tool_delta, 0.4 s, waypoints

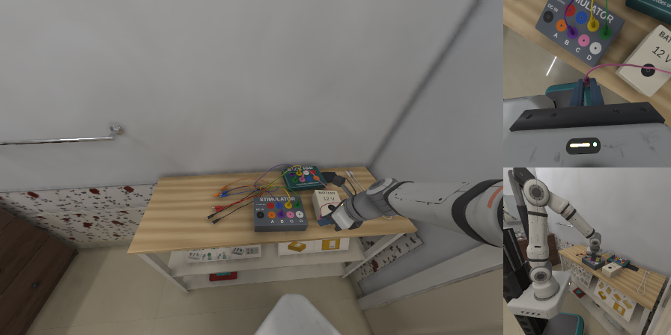R 242 518 289, -34 91 24, 76 12 64, 11. Base. Head 46 43. Camera 663, 0 68 73, 100 0 0

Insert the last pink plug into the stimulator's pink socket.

R572492556501532480490
